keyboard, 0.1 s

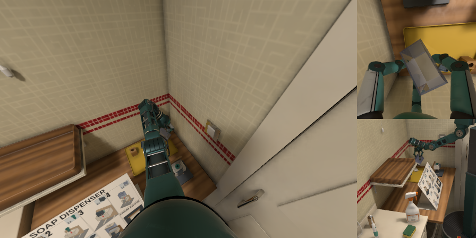R -95 639 501, 4 100 0, -100 4 2, 49, tips 0 -27 149, 39 22 153, -22 13 148. Base. Camera 818, 0 71 70, 100 0 0

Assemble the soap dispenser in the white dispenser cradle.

> d5 r7 s6 k1 q4 l4 x15
